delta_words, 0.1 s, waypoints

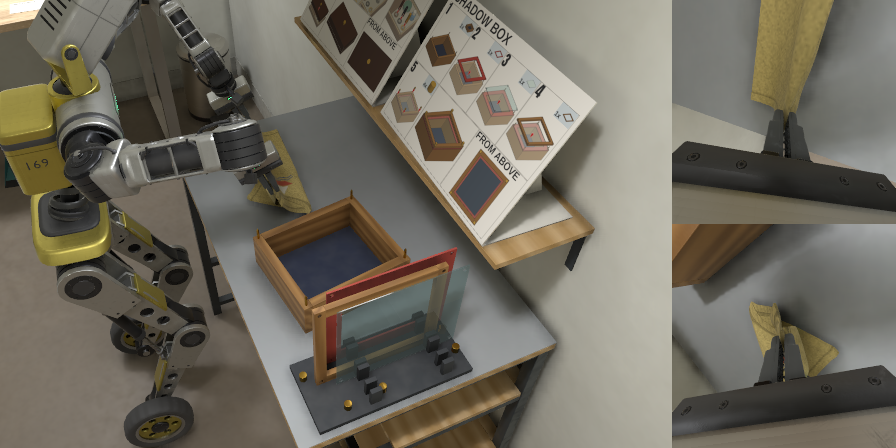R -153 1065 1156, 33 94 12, -89 35 -30, 4. L -246 1065 1430, 34 93 11, -88 35 -30, 4. Base. Camera 1945, 0 72 70, 100 0 0

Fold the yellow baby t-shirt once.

R left 13 down 13 near 5 tipaway 2 tipright 4 close 1 L left 13 down 13 near 5 tipaway 1 tipright 1 close 2 B500500500
